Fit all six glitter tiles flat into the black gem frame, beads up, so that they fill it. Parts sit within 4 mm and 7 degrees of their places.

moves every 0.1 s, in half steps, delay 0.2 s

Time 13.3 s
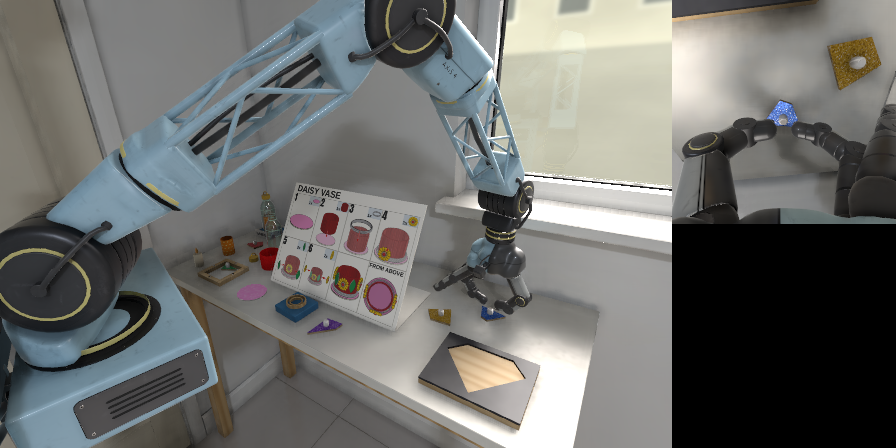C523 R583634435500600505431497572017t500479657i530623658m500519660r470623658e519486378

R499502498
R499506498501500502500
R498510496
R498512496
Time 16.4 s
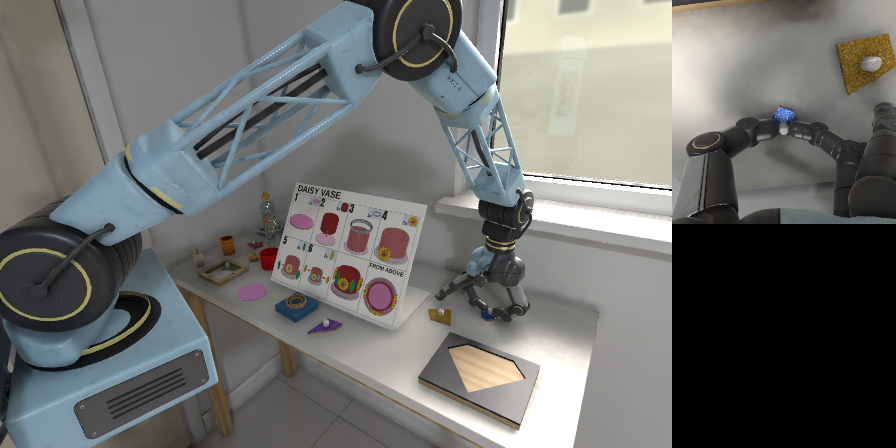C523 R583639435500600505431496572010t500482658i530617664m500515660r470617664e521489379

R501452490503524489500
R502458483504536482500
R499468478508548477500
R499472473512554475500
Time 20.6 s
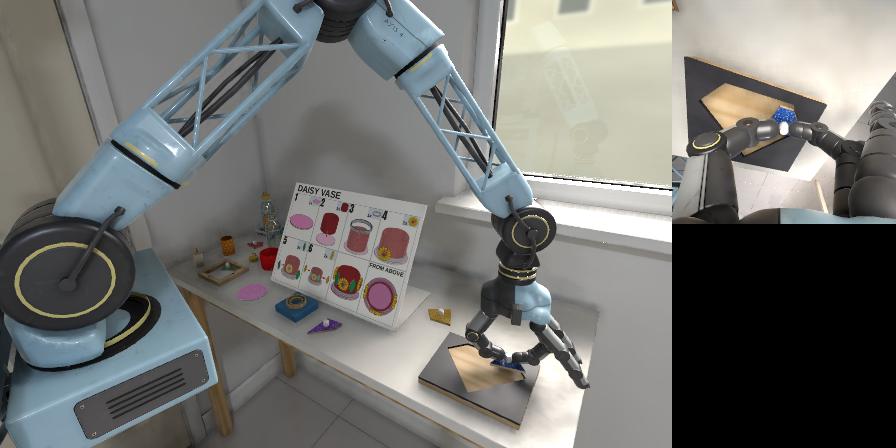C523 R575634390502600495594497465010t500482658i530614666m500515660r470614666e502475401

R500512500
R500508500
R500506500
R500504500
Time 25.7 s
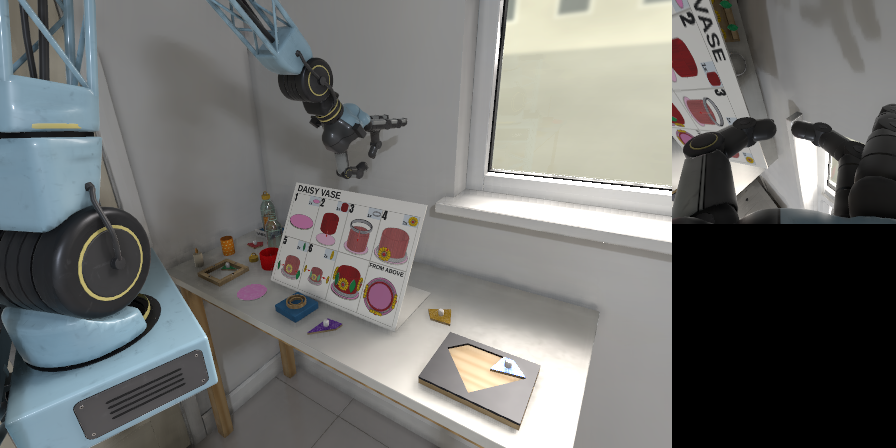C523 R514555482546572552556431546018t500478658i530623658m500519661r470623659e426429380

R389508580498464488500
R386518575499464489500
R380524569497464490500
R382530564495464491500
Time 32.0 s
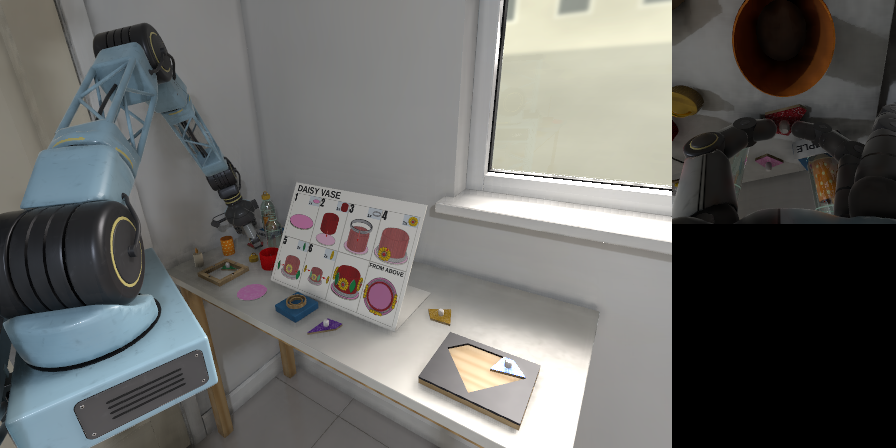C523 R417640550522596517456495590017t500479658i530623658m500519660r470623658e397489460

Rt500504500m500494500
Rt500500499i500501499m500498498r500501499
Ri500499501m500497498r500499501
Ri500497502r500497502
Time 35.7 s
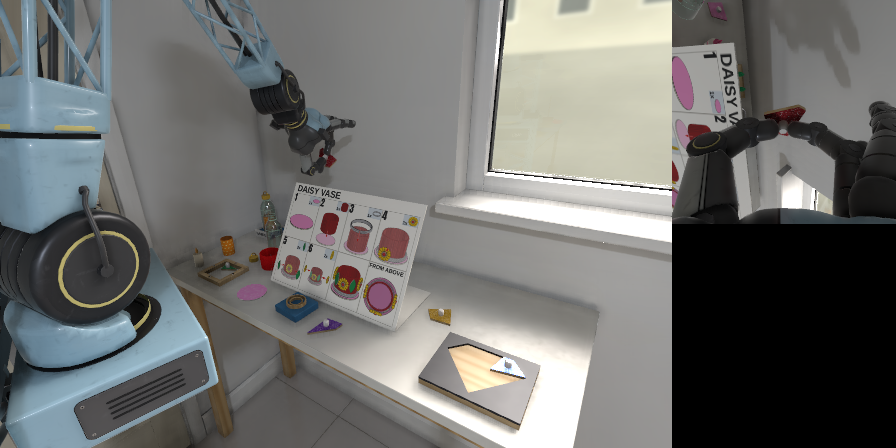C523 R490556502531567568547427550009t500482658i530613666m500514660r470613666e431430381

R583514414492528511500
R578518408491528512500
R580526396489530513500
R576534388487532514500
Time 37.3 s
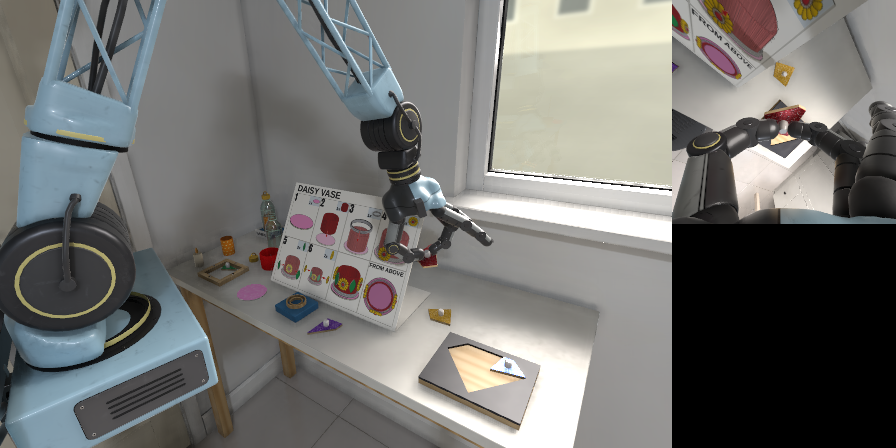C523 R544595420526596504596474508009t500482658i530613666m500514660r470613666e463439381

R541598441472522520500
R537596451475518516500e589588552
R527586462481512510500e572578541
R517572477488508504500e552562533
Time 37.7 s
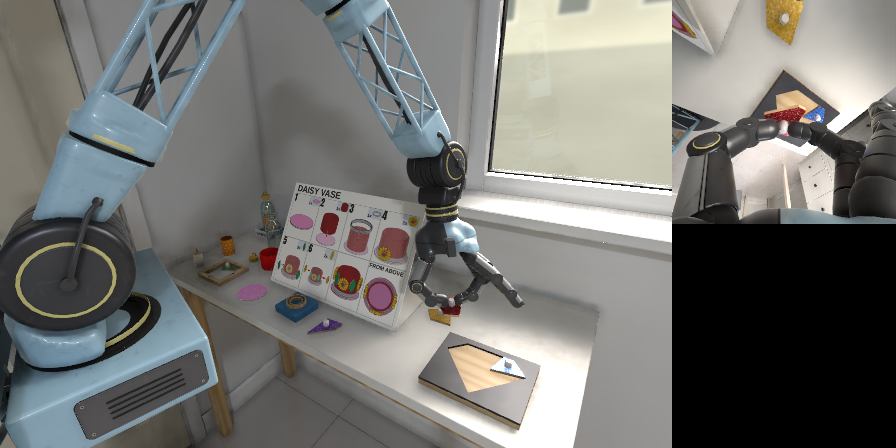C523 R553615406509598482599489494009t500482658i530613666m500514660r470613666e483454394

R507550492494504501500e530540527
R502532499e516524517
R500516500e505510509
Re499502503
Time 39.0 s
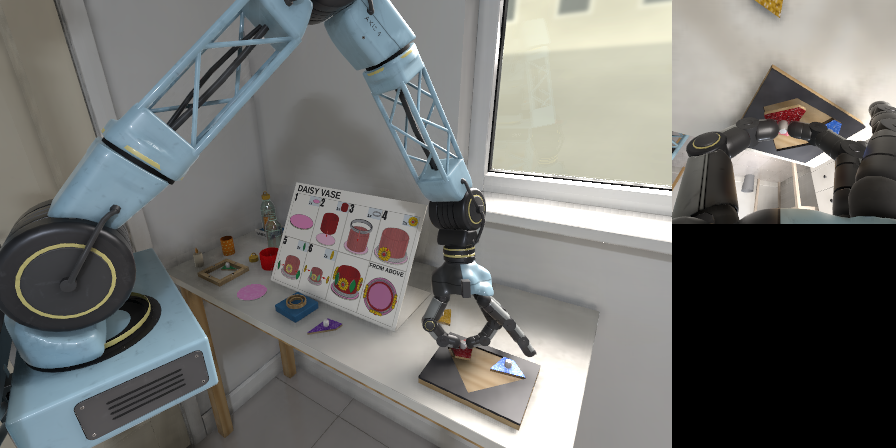C523 R557634400502596472599494489009t500482658i530613666m500514660r470613666e496469401

R500504504
R497504506
R497504506
hold
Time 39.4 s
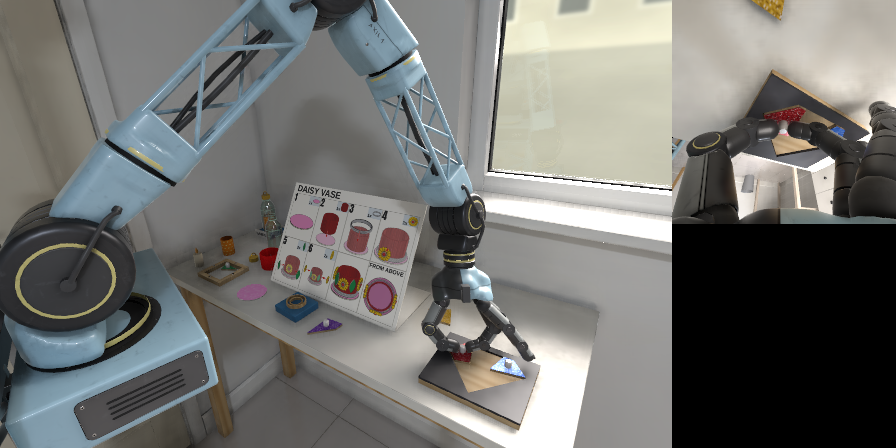C523 R557637401502596472599495489009t500482658i530613666m500514660r470613666e498472402

hold
R500502500
hold
hold
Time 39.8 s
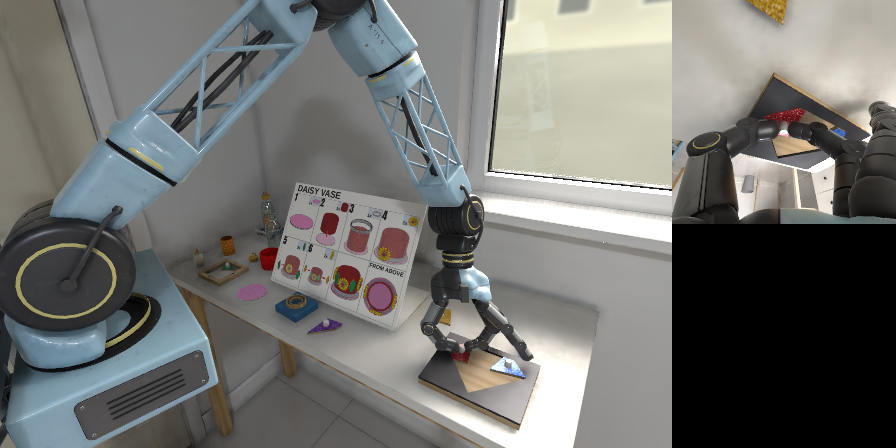C523 R556637401502596472599495489009t500482657i530613666m500515660r470613666e498472403

hold
Rt500501500m500499500
Rt500499500m500499500
Rm500501500
hold
Rt500498500m500502500
hold
Rt500496500m500503500
Rt500496501m500504500
Rt500496501
Rm500502500
R500496500t500497501m500499500
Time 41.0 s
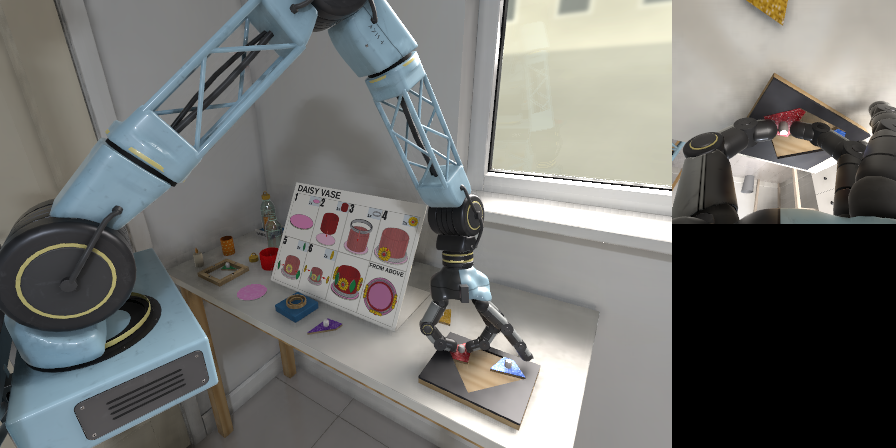C523 R556637401502596472599495489016t500479657i530613666m500518660r470613666e498472403

R500488500m500499500
R498474501t500499501i500502499m500500499r500502499
R497456504501500497500t500502500i500507495m500501500r500506495
R495436512507500492500i500508494r500508494
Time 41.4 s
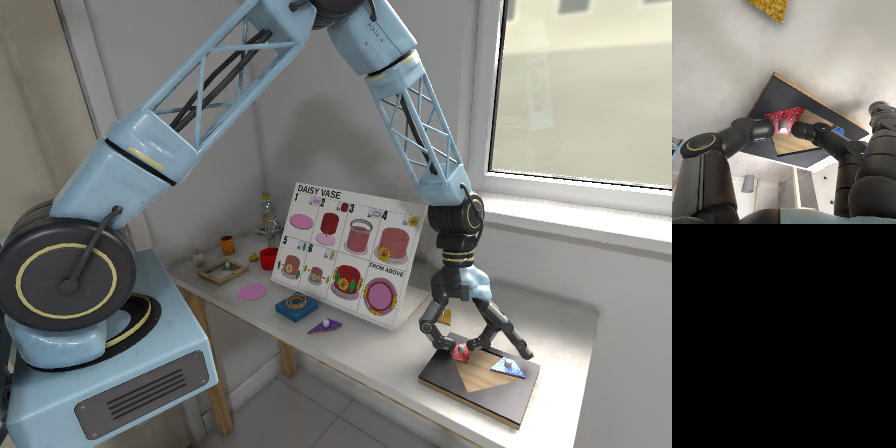C523 R556636401502596472599495489019t500476658i530613666m500519660r470614666e497471402

R490420524513498486500t500502500i500508494r500508494
R481410537522498481500i500505496m500499500r500506495
R475408550528498476500i500503497
R471408561531500474500
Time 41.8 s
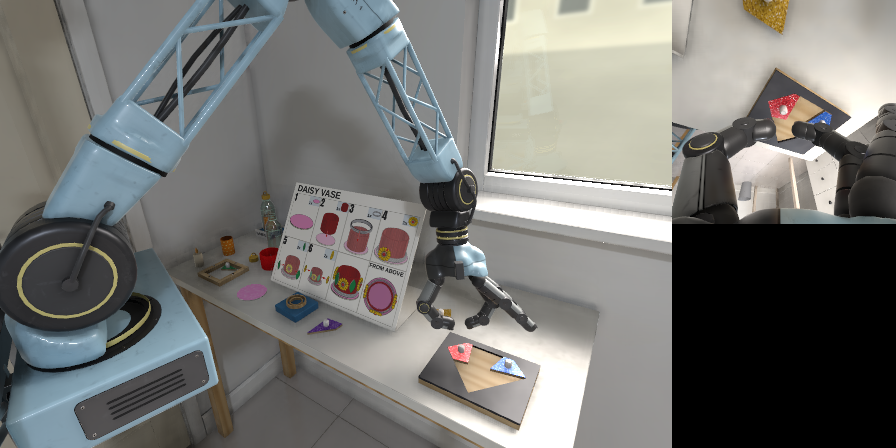C523 R555622405509597478599488489018t500478658i530623659m500520660r470623659e489462399

R468408567533498473500i500503497r500504496
R466410573531498474500
R462408577532498476500i500505496
R460410585530498479500i500505496m500501500
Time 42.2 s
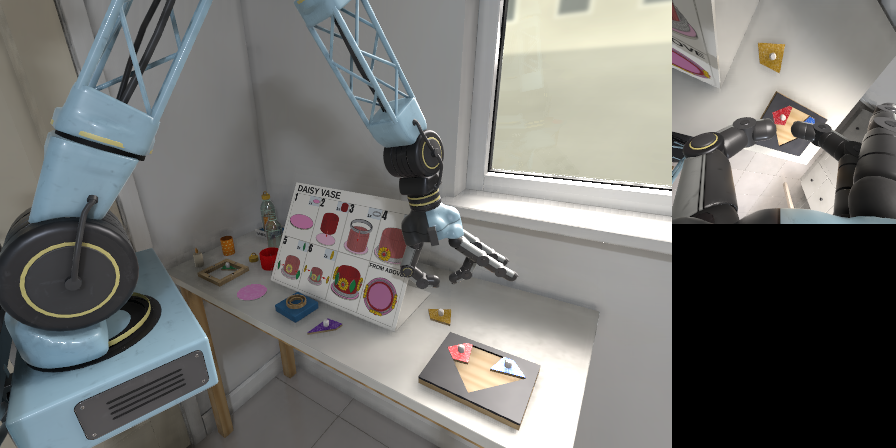C523 R550604418527596500595473486017t500478658i530620661m500519660r470621660e471446390

R456412587529496482500
R452418592526496486500i500501499
R449422596526496488500i500501499
R448428601525494491500
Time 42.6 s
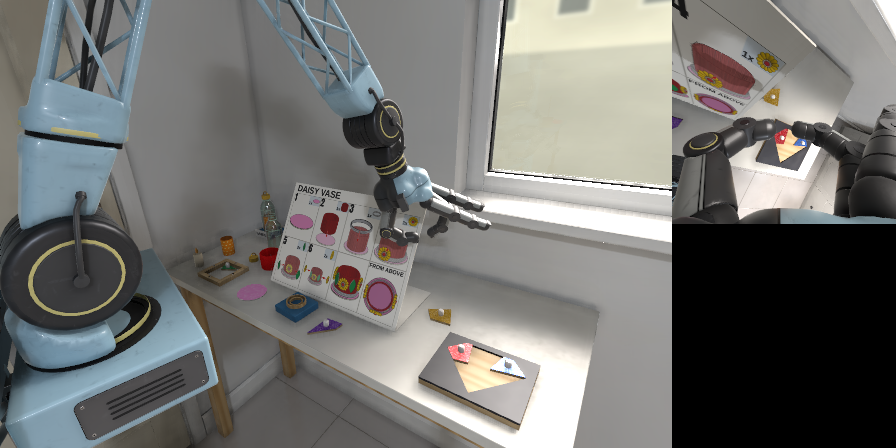C523 R541585435540589520591463481018t500478658i530624658m500520660r470622660e452436383

R443436601524494494500
R438446604523494497500
R434454606522494499500
R432464609522494499500
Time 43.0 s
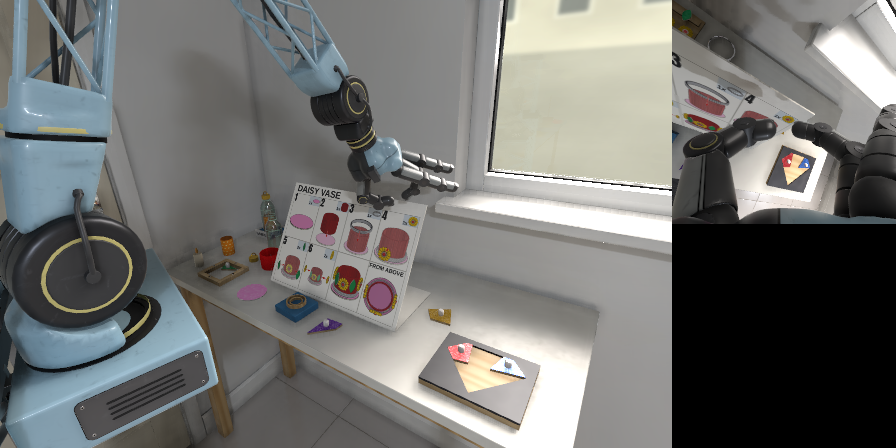C523 R530571455544582535589461478018t500478658i530623658m500520660r470622660e440431379

R430474610522494502500
R424482616522492504500
R426490615519492506500
R427498612515492508500
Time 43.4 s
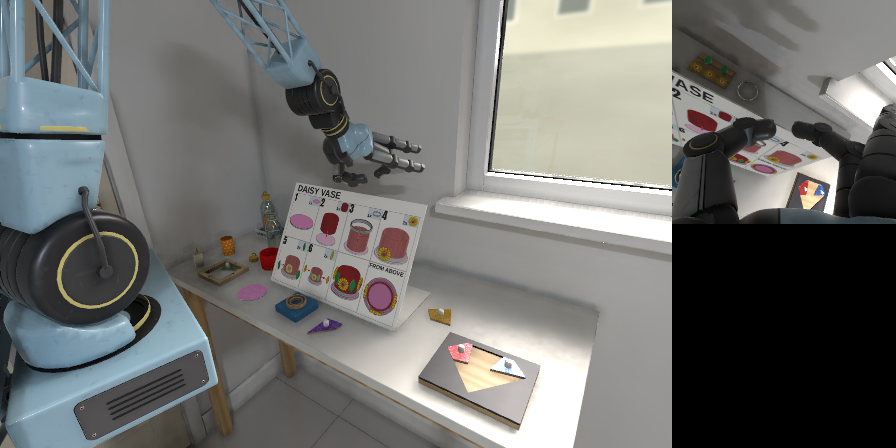C523 R516564478542577548591465476018t500478658i530623658m500520660r470622660e433430381

R423506614512494509500
R422514612509494513500
R420520609505494513500
R420526604501494515500
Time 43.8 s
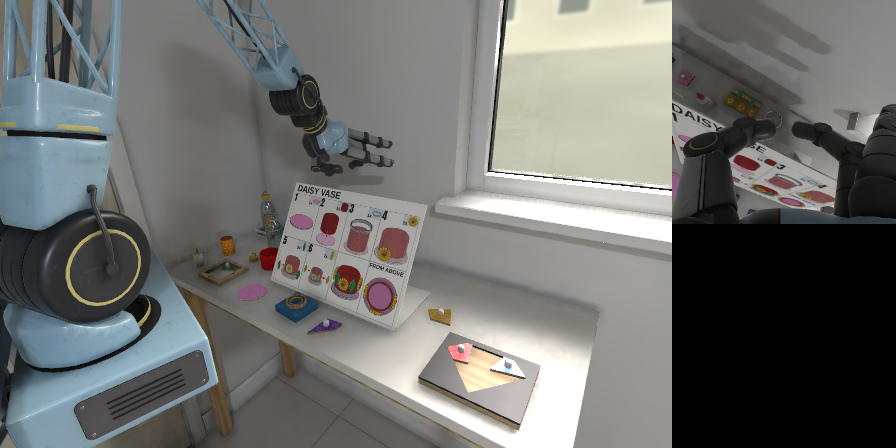C523 R500564501536574557593473477018t500478658i530623658m500520660r470622660e432432388

R414532601497494515500
R412540593491496516500
R411548587486496517500e485534578
R408556582482498517500e488542584
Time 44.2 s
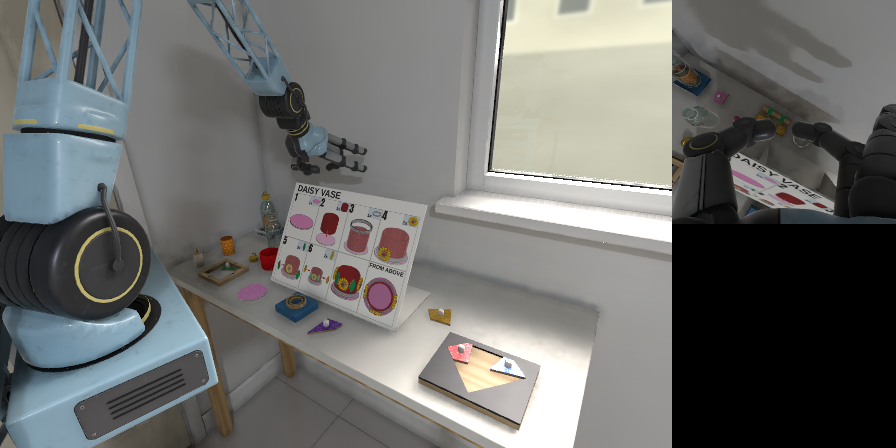C523 R483570521526578558597483480018t500478658i530623658m500520660r470622660e432437401

R416568575477498517500
R419576569472498515500
R429586563471498513500
R442592556470498512500
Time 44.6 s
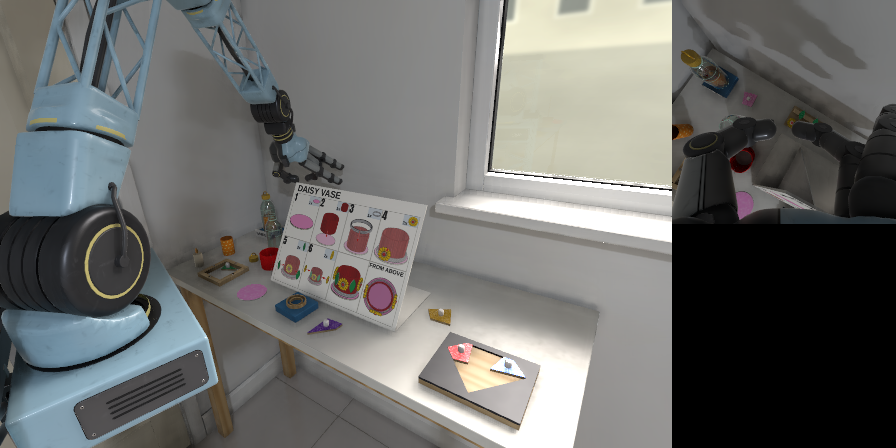C523 R465582537515587546598492483018t500478658i530623658m500520660r470622660e428445419

R452598551470498512500
R461600546472498511500
R469596539473498510500
R476588531477498508500
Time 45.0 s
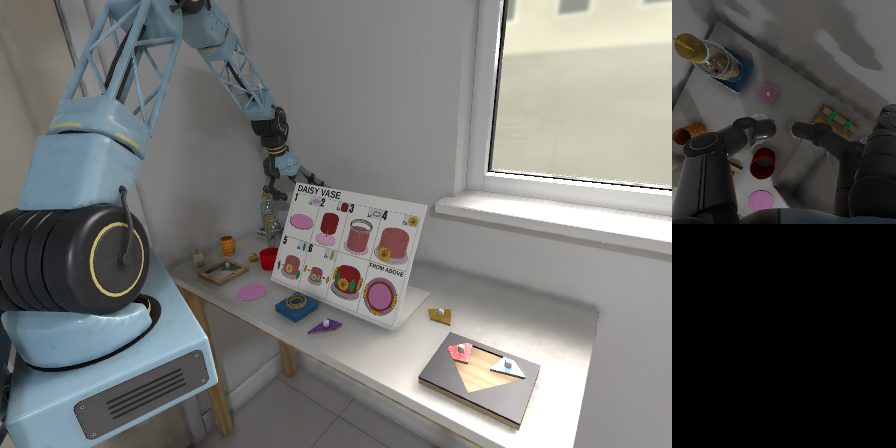C523 R453601548507596526599496486018t500478658i530623658m500520660r470622660e426461439

R482580526480498506500
R486574521482498505500
R489568517486498503500
R491562514488500504500
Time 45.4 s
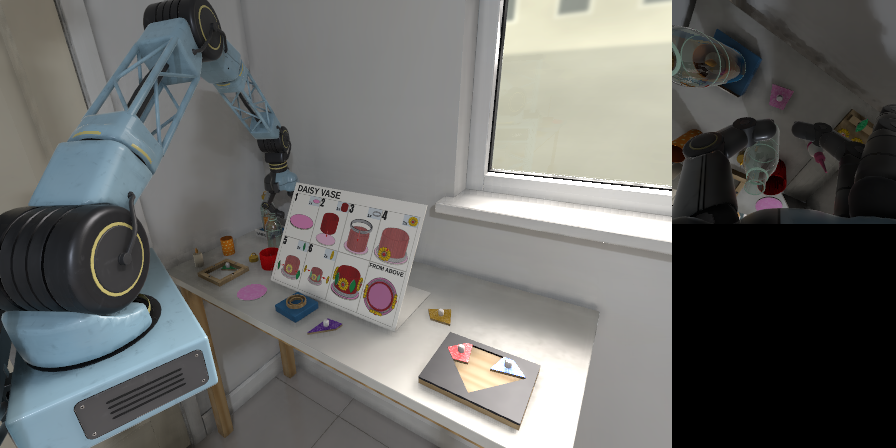C523 R448619554502599510599499487018t500478658i530623658m500520660r470622660e427480454

R494556510492500502500
R498548505
R498536501
R500520500500500500500
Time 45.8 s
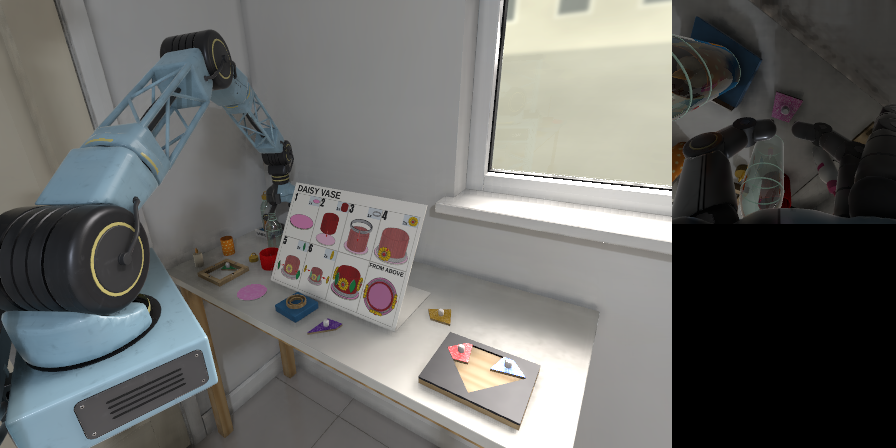C523 R446631556501600502599500488018t500478658i530623658m500520660r470622660e428493463

R500508500
hold
hold
hold
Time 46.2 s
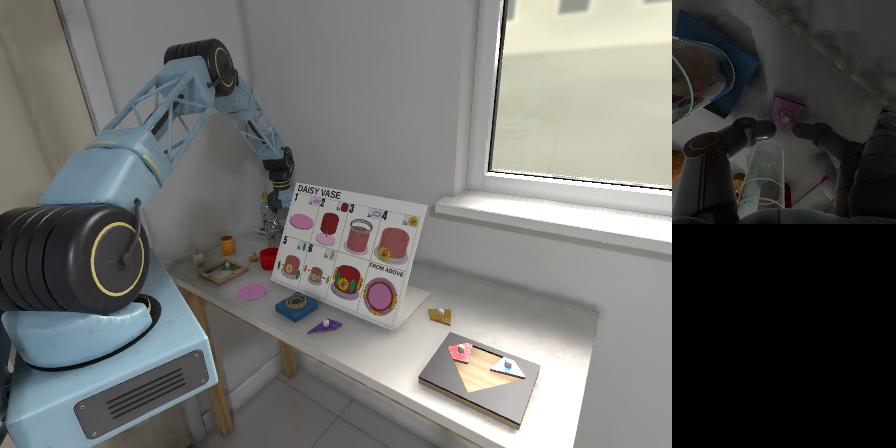C523 R446635557501600501599500488018t500478658i530623658m500520660r470622660e428497465

hold
R504502507
R507502512501500502500
R507506512
R503508505
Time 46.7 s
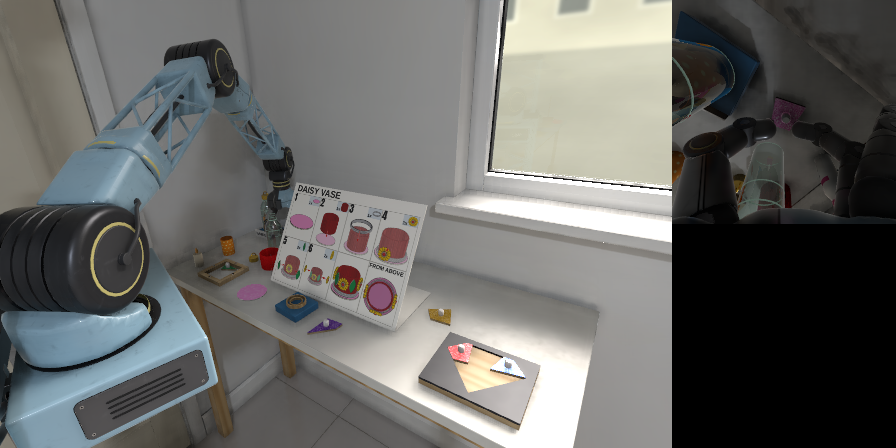C523 R446636557501600501599500488018t500478658i530623658m500520660r470622660e428498465

R498512501
R500516500
R500516500
R502512499
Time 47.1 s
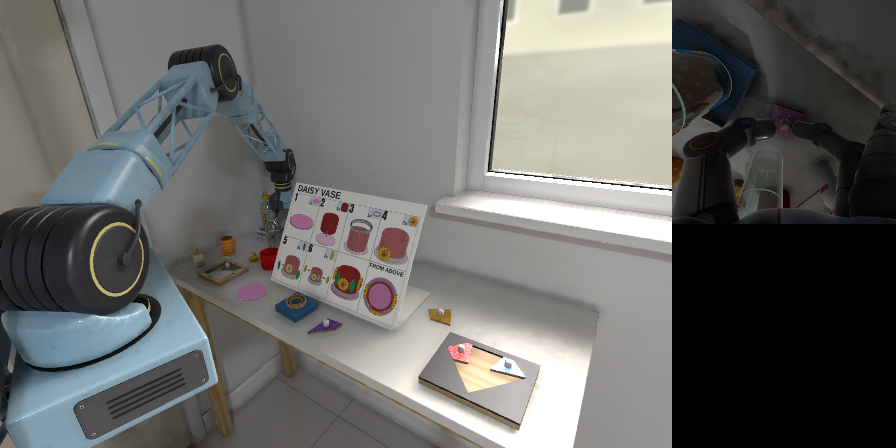C523 R447638559500600502599500488018t500478658i530623658m500520660r470622660e429500466

hold
hold
R500500500
hold
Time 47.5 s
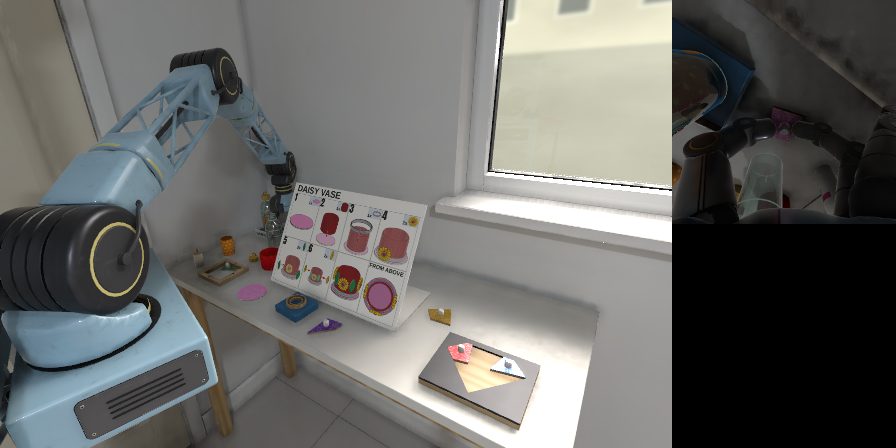C523 R447640559500600502599500488018t500478658i530623658m500520660r470622660e429502466

hold
R499500498
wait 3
R502502499
R502506499
R502508499
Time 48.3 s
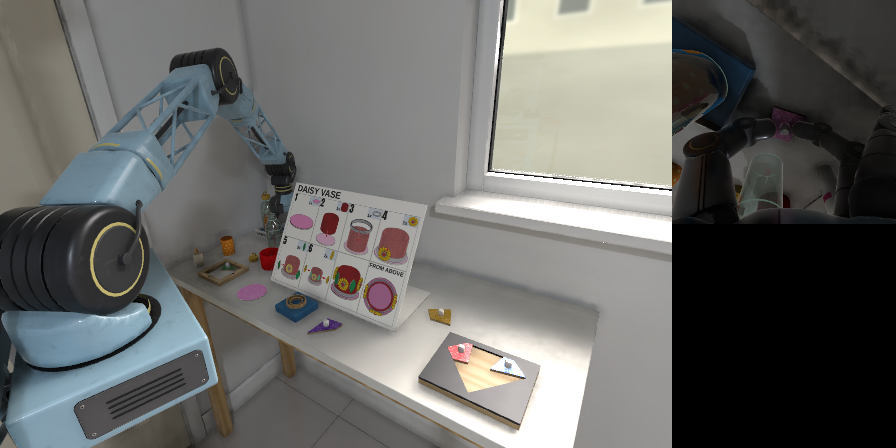C523 R447640559500600502599500488018t500478658i530623658m500520660r470622660e429502466

R500500500
Rm500500501
hold
hold
hold
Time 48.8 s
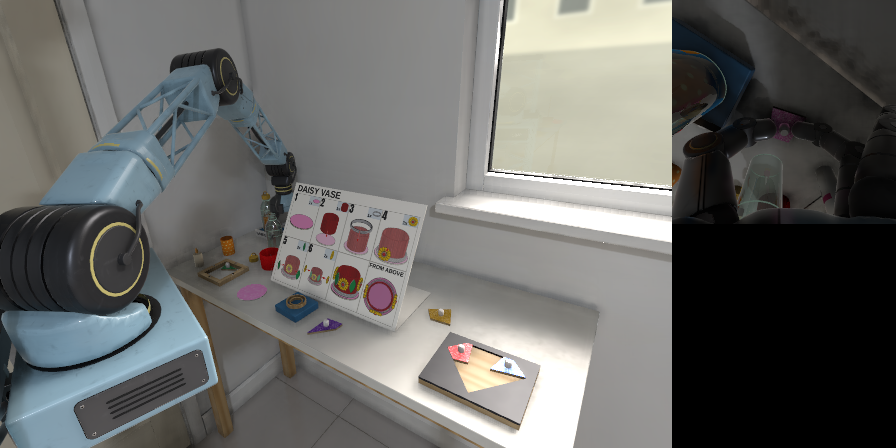C523 R447640559500600502599500488018t500478658i530623658m500519660r470622660e429502466

hold
Rt500502500m500498500r500503497
Rt500505500m500495500
hold
Rt500504500m500495500
Rt500500501m500501500
Rt500500499i500499500m500498499r500502498
Ri500498502r500500499
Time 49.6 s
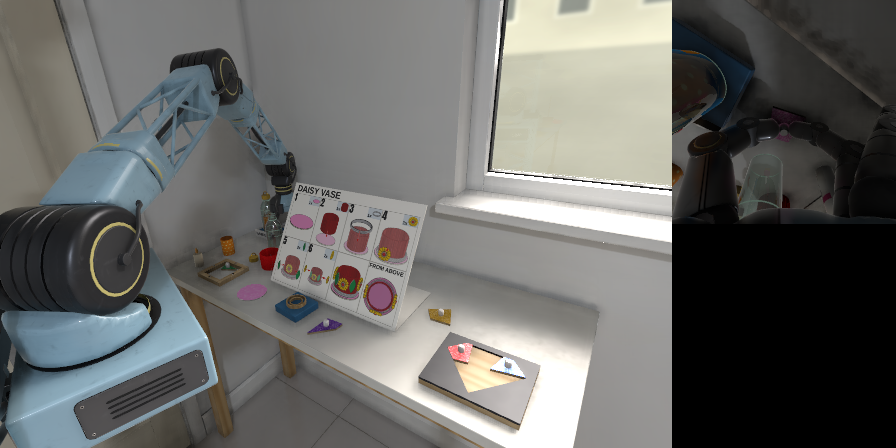C523 R447640559500600502599500488010t500482658i530623658m500516660r470621660e429502466

Ri500497502m500496499r500499501
R500498500i500499501m500497499
R500490500
R500480500t500501500i500501499r500500499
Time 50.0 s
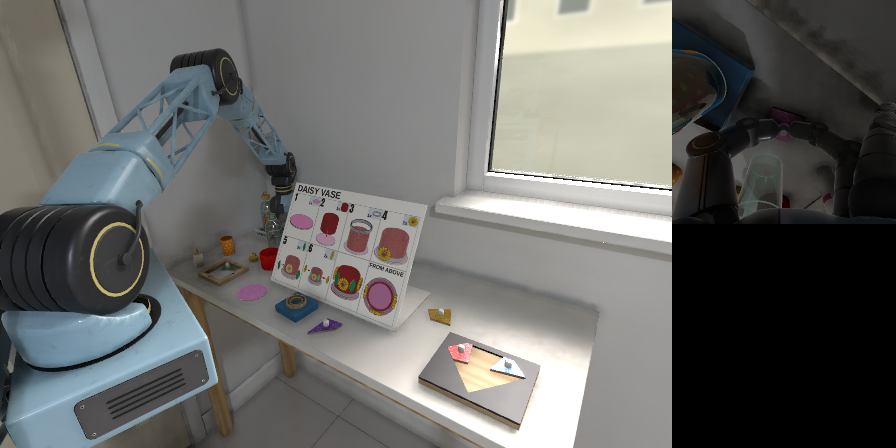C523 R447640559500600502599500488010t500482657i530618663m500515660r470618663e429502467

R501462497502500499500
R504450495505502497500
R506440494510504497500i500498501r500496503
R509440491510506497500
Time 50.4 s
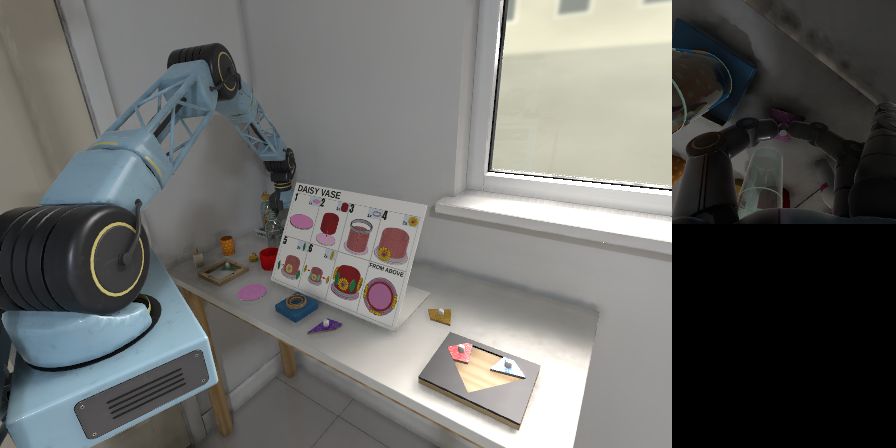C523 R447635558500600502599500488010t500481658i530618663m500515660r470617663e429499465

R511438492512506498500i500496503
R512434489516508496500
R517426486520510494500
R520418482521510493500
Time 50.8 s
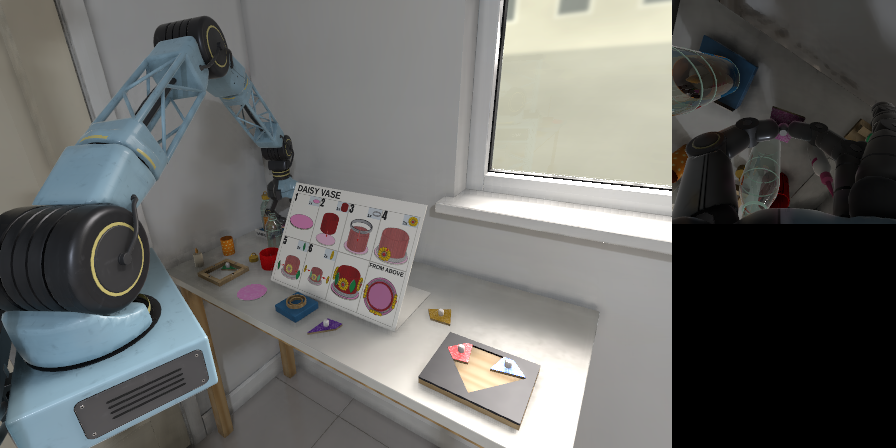C523 R449623557502599511599499484010t500481658i530615665m500515660r470614666e428488460

R524410478524512494500
R530404475528514494500
R539394467534518491500
R546388464536520492500
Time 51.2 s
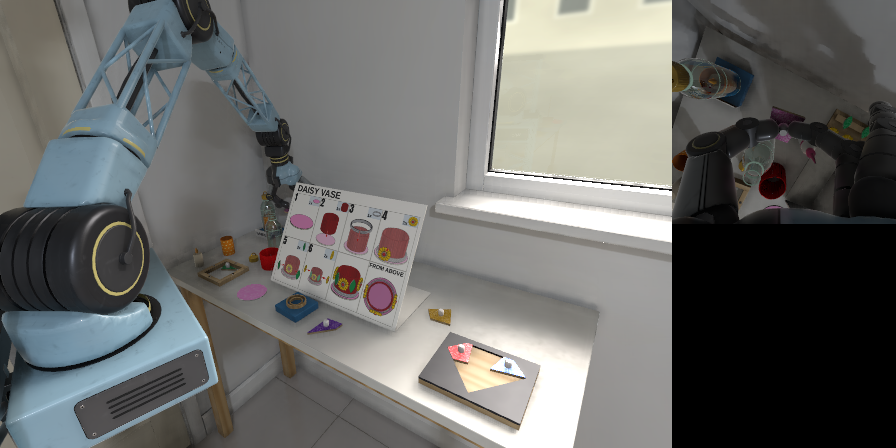C523 R453606554508596526597499475010t500481658i530614666m500515660r470613666e425472449

R554390457537520493500
R564396454537520493500
R577406445536522494500
R585412438536524494500
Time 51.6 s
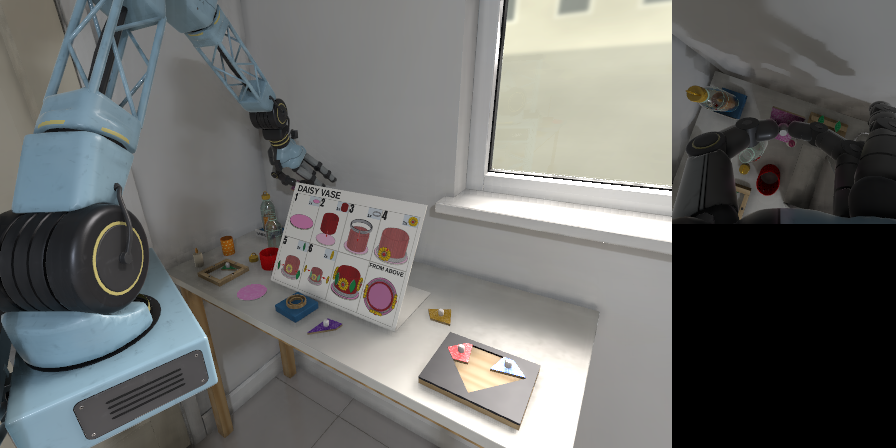C523 R464584547517586548593502463010t500481658i530614666m500515660r470613666e423454431

R595422431532526496500
R596432425531526499500
R597440418528526501500
R597444409524526503500
